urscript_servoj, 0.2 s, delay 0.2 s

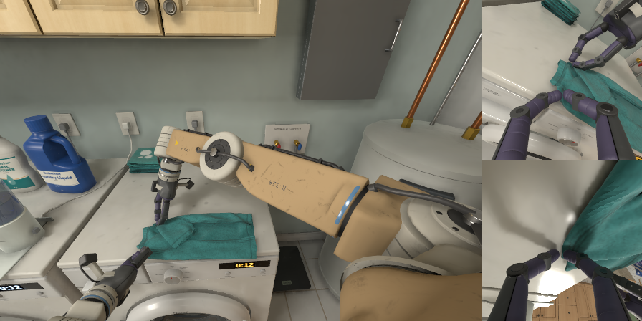R joints 93 2 -138 21 -43 63 -29, 574 -177 18, 2 41 -91, -98 20 7, 5, tips 0 -12 146, 0 10 146. L joints 21 -6 -39 92 -9 -46 136, 495 -90 19, 67 -60 -44, -38 -78 50, 0, tips 0 10 144, 0 -7 143. Torso joints 457. Base. Head -45 31. Camera 90 -64 498, 60 -60 -52, -70 -71 0
servoj([1.6312, 0.0289, -2.4102, 0.3609, -0.7557, 1.1064, -0.5029]) # right
rq_move(245) # right
set_thumb([0.000, -0.012, 0.146]) # right
set_index([0.000, 0.010, 0.146]) # right
servoj([0.3743, -0.1091, -0.6792, 1.6038, -0.1584, -0.8004, 2.3688]) # left
rq_move(255) # left
set_thumb([0.000, 0.010, 0.144]) # left
set_index([0.000, -0.007, 0.143]) # left
set_torso([0.457])
set_base([0.000, 0.000, 0.0000])
set_head([-0.7796, 0.5490])

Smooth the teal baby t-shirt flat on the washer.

servoj([1.6434, 0.0414, -2.3602, 0.3910, -0.8213, 1.0637, -0.5576]) # right
rq_move(255) # right
set_thumb([0.000, -0.004, 0.146]) # right
set_index([0.000, 0.003, 0.146]) # right
servoj([0.3723, -0.1062, -0.6752, 1.6023, -0.1628, -0.7957, 2.3695]) # left
set_thumb([0.000, -0.005, 0.137]) # left
set_index([0.000, 0.013, 0.133]) # left
set_base([0.000, 0.000, 0.0001])
